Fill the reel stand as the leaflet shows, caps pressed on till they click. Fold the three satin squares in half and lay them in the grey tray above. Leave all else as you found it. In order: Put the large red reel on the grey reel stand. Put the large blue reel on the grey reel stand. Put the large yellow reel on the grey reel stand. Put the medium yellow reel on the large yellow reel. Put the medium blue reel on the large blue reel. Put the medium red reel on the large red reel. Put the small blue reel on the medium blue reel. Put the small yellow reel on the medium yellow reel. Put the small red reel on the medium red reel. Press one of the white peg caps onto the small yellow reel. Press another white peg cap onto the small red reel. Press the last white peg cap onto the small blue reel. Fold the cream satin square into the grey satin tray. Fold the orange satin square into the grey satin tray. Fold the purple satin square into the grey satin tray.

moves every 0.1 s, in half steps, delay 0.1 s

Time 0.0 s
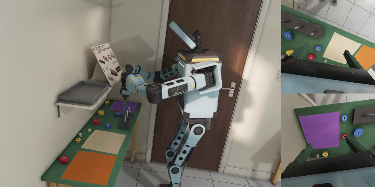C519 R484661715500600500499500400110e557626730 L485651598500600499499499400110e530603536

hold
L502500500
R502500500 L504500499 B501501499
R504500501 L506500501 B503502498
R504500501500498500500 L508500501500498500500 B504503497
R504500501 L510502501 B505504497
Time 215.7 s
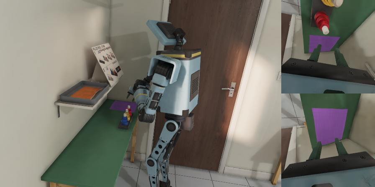C519 R509665716453587518412455487044e600658710 L491664667465580548408461497045e524659575

R472512516 L483514519496498501500
R461516520500502498500 L475518522494498501500
R451520523 L470520527492496501500
R443524527500500498500 L466524531490496501500
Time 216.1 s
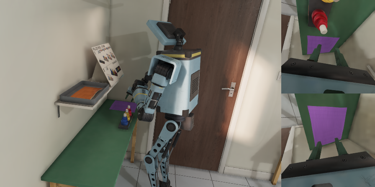C519 R504668719454587518411456488044e596657711 L488667670464582544408460497045e523658579

R442524529498500498500 L465526534490496503500
R442524529498502498500 L464526532490496503500
R441524527500502498500 L464526532490496501500
R444524529502502498500 L467526533492496501500
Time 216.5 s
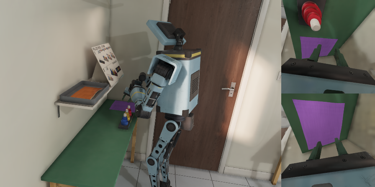C519 R491673725456588517410457489044e586655712 L480673677461584537409459497045e519657588

R456528531501504496500e459482512 L473530534493498497500
R471534533499508492500 L483534535493500493500
R485538537500512486500 L493538535494504487500
R495540537502514484500 L499542536495506482500
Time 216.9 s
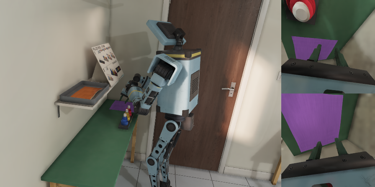C519 R481680732460590518408461493044e577651714 L474679685462587531408461499045e516654597

R502544538501514482500 L501542536497508480500
R502544538501514482500 L504542538497508480500
R502542538501514482500 L502544538497508480500
R503544536499514480500 L503544536497508480500
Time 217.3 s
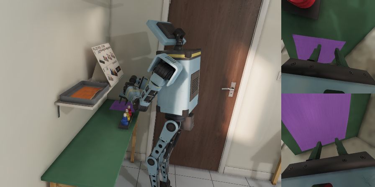C519 R481689740475594523404474502044e570647715 L474688693476592530404474505045e514650605

R502544530499512480500 L504544530497508480500
R502542524499510480500 L502542524499508480500
R501538520499508480500 L501538518499506480500
R498530514499506482500 L500532514497504482500
